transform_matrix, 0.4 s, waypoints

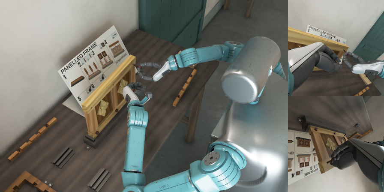R 586 -106 243, 100 7 -5, -8 80 -60, 6, tips 15 36 124, 24 57 125, 6 57 125. L 523 -7 245, 0 -93 -38, -100 1 -1, 4, tips 16 -37 125, 21 -56 125, 4 -57 125. Base. Camera 25 758 1239, 35 -55 -76, -85 -53 0
right matrix: 0.000 -0.084 0.996 0.586 -0.597 0.799 0.068 -0.106 -0.802 -0.595 -0.050 0.243; gripper: 0.006; thumb: 0.015 0.036 0.124; index: 0.024 0.057 0.125; middle: 0.006 0.057 0.125
left matrix: -0.007 -1.000 -0.004 0.523 -0.375 0.007 -0.927 -0.007 0.927 -0.005 -0.375 0.245; gripper: 0.004; thumb: 0.016 -0.037 0.125; index: 0.021 -0.056 0.125; middle: 0.004 -0.057 0.125
base: 0.000 0.000 0.000

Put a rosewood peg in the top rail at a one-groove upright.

right matrix: 0.000 -0.084 0.996 0.597 -0.597 0.799 0.067 -0.106 -0.802 -0.595 -0.050 0.243; gripper: 0.000; thumb: 0.016 0.050 0.119; index: 0.022 0.050 0.123; middle: 0.006 0.048 0.120
left matrix: -0.007 -1.000 -0.004 0.523 -0.375 0.007 -0.927 -0.006 0.927 -0.005 -0.375 0.245; index: 0.021 -0.056 0.126
